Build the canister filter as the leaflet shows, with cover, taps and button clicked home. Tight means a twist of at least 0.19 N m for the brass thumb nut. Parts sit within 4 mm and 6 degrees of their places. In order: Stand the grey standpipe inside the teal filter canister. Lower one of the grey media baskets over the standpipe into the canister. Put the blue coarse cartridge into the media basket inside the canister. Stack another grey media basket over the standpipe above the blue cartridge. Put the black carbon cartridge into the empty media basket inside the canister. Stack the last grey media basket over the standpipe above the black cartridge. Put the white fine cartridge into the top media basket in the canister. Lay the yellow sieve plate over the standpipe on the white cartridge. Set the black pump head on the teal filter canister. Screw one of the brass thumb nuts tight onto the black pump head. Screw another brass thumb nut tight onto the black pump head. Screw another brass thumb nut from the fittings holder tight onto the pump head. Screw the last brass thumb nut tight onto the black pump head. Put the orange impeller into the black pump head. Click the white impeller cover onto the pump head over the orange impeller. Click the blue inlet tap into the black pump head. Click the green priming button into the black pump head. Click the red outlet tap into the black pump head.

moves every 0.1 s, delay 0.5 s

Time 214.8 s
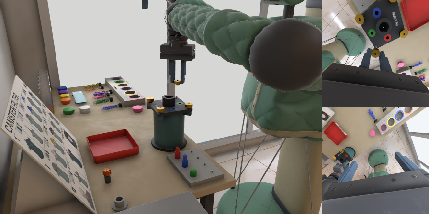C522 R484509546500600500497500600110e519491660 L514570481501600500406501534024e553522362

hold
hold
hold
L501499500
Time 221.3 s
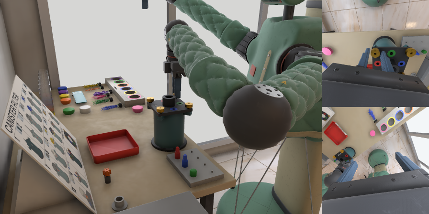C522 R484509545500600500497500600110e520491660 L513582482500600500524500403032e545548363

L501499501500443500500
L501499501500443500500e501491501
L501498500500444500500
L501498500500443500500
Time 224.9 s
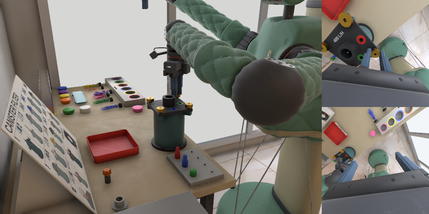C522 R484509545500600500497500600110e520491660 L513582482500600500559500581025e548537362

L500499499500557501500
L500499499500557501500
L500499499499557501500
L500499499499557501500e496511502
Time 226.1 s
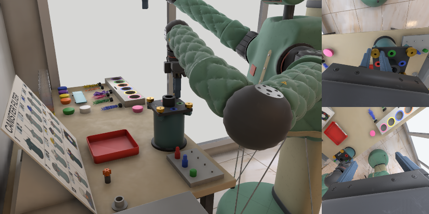C522 R484509545500600500497500600110e520491660 L513582482500600500500500400025e544549363

L501498500500487501500
L501499500500467501500
L501499500500452500500
L501499501500445500500e501494499
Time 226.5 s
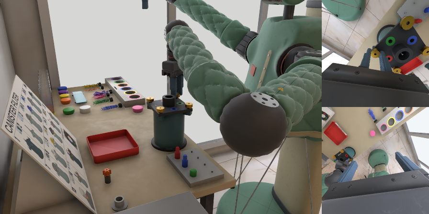C522 R484509545500600500497500600110e520491660 L513582482500600500432500426025e544553363

L501498501500443500500
L501498500500444500500e501492501
L501498500500444500500
L501499501500443500500e501491500
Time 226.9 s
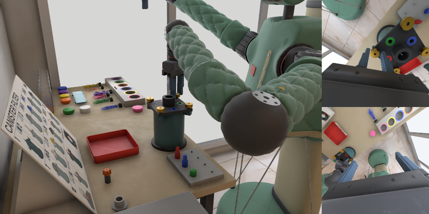C522 R484509545500600500497500600110e520491660 L513582482500600500445500417032e544552363

L501499501500444500500
L501498500500444500500
L501499500500443500500
L501499501500444500500e501492500
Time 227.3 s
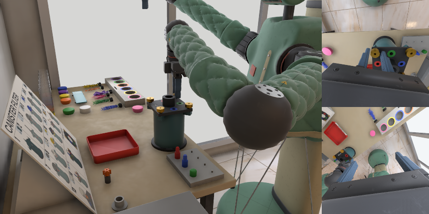C522 R484509545500600500497500600110e520491660 L513582482500600500523500403032e545548362

L501498501500444500500
L501498500500443500500
L501498500500444500500e501493501
L501499501500443500500
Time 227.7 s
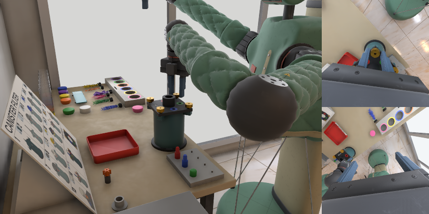C522 R484509545500600500497500600110e520491660 L513582482500600500588500452032e546544362

L501499501500443500500e501492500
L501499501500443500500
L501498500500443500500
L501498501500443500500e501492501
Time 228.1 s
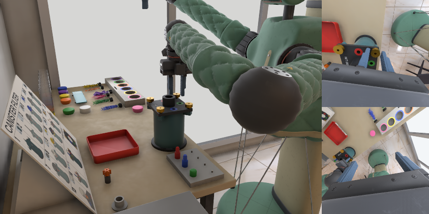C522 R484509545500600500497500600110e520491660 L513582482500600500597500522032e547540362

L501499501500444500500
L501498501500443501500
L501499500500443501500e502492500
L501499500500444500500
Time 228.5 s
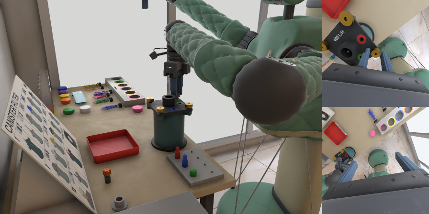C522 R484509545500600500497500600110e520491660 L513582482500600500540500592032e548536362

L501498500500445500500e501492501
L500498501500459500500
L500498501500474500500
L501499501500488500500
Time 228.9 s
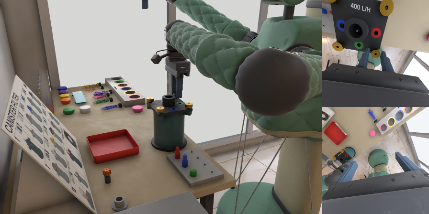C522 R484509545500600500497500600110e520491660 L513582482500600500467500594032e549532362

hold
hold
hold
L501499500500507500490
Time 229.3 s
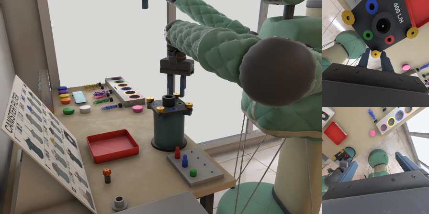C522 R484509545500600500497500600110e520491660 L513582482500600499408500538032e550528362

L501499500500517500500e499503499
L501499501500534500500
L501498501500548500500
L501498501500556500500e495513500
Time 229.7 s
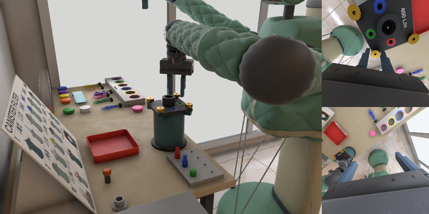C522 R484509545500600500497500600110e520491660 L513582482500600500404500528032e550527362

L501498501500557500496
L502498500500557500500e496513500
L502498500500557500500
L501499500500558500500e496511501
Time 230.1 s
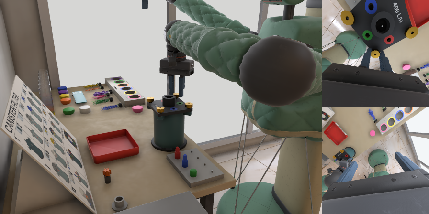C522 R484509545500600500497500600110e520491660 L513582482500600500414500552025e550528362

L501499500500558500500
L501499500500556500500
L500499500500557500500e496512501
L500498499500556500500
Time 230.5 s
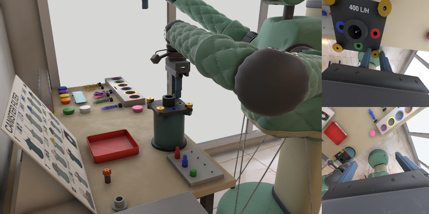C522 R484509545500600500497500600110e520491660 L513582482500600500479500598025e549533362

L500499499499557500500
L500499499499556501500e496511501
L500499500500557501500
L500499499500557500500e497510501
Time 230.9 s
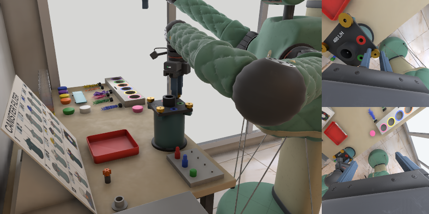C522 R484509545500600500497500600110e520491660 L513582482500600500560500580025e548538362

L500499499499557500500
L500499499499556501500
L500499499500556501500e498511500
L500499499500557500500
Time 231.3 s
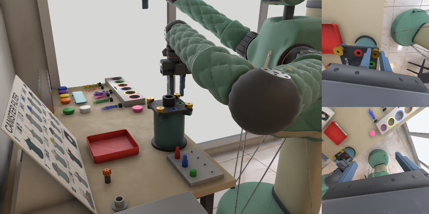C522 R484509545500600500497500600110e520491660 L513582482500600500598500520025e546541362

L500499499500557501500
L500499499500556501500e498510501
L500499499500556500500
L500499499500557500500
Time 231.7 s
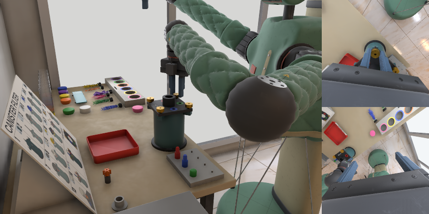C522 R484509545500600500497500600110e520491660 L513582482500600500574500433025e545546362

L500499499500554501500e498511501
L501499499500541501500
L501498499499525500510
L500499500499505500507
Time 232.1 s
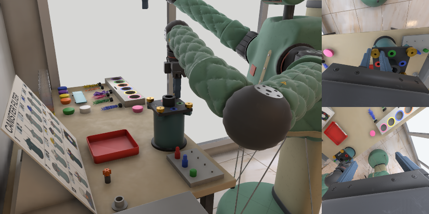C522 R484509545500600500497500600110e520491660 L513582482500600500500500400025e544549363

L500499500500487500500
L501499500500466501500
L502498500500451500500e502493499
L501498501500445500500
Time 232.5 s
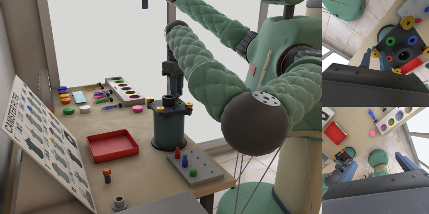C522 R484509545500600500497500600110e520491660 L513582482500600501432500427025e544553363

L501498501500443500500
L501499501500442500500e501493500
L501499500500443500500
L501498500500443500500
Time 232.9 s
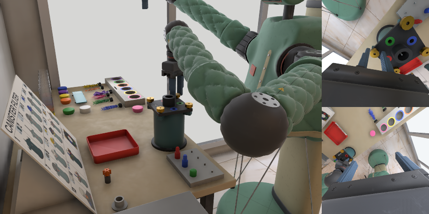C522 R484509545500600500497500600110e519491660 L513582482500600500444500417032e544552363

L501499501500444500500e501492500
L501498501500443500500
L501498500500443500500
L501498500500443500500e501492501
